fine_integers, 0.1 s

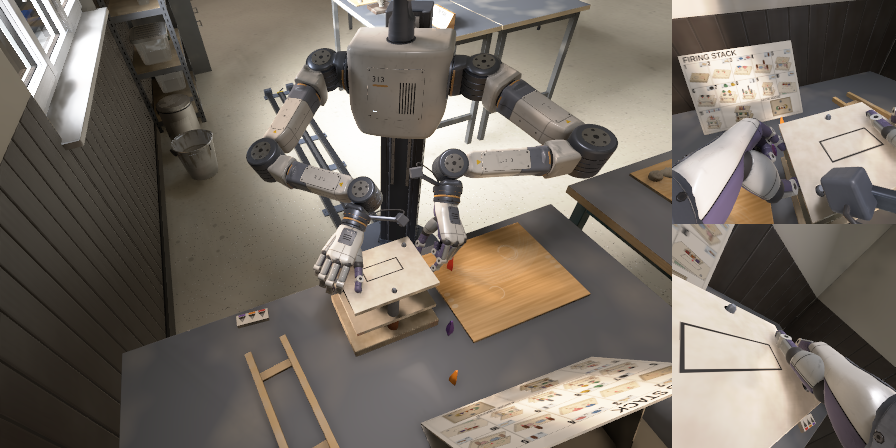R 663 -28 130, 39 -14 -91, 91 -8 41, 0, tips 65 95 80, 23 80 105, 5 84 111, -13 79 106, -32 69 91. L 569 152 162, 34 -39 -86, -80 -60 -4, 29, tips 15 -17 125, 15 -77 126, 6 -44 75, -10 -40 67, -21 -39 59. Base. Camera 1163 162 878, -66 -25 -71, -27 96 -8
66271,-2848,13048,20518,18290,2886,0,6479,9547,7971,2333,8013,10469,496,8402,11121,-1343,7852,10575,-3150,6866,9086,56912,15186,16196,25404,-12817,7328,2852,1540,-1673,12453,1511,-7681,12557,634,-4368,7453,-995,-4013,6651,-2117,-3933,5932,0,0,0

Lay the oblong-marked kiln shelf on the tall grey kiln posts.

65975,-2284,13156,20209,18490,3000,0,6446,9598,7981,2433,7412,10169,496,8417,11126,-1352,7822,10587,-3144,6900,9135,56974,14864,16323,25388,-12740,7449,2602,2799,-1893,12445,1577,-7645,12565,632,-4372,7482,-1002,-4018,6668,-2157,-3938,5848,2,-2,-2
